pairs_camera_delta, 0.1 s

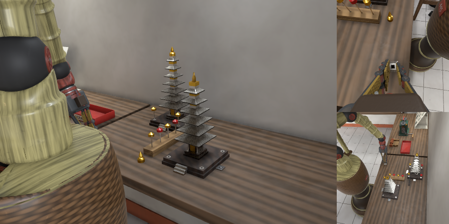R -271 103 1112, 41 90 13, -48 33 -81, 19. Base. Camera 514, -5 -93 -35

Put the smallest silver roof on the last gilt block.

position x=+10 y=-33 z=-16 rotation rx=+0.1 ry=+0.0 rz=+0.1 grip=-19
